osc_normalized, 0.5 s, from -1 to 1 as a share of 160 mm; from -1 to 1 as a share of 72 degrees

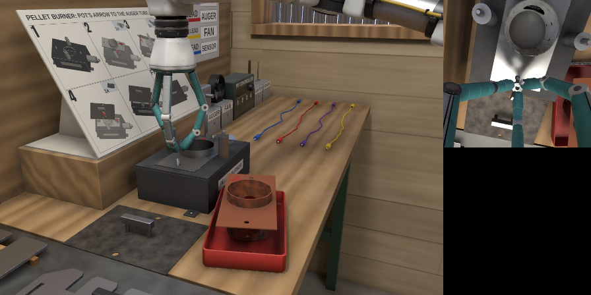R 604 43 978, 0 1 -100, -98 18 0, 9, tips 0 -11 198, 10 6 198, -8 6 198. Base. Camera 168 625 1236, 47 -81 -34, -87 -50 0

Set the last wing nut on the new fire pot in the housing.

[-0.001, 0.004, -0.011, 0.000, 0.001, 0.003, 1.00, 0.000, 0.000, 0.000, 0.000, 0.000, 0.000, 0.000, 0.000, 0.000, 0.000, 0.000, 0.000]
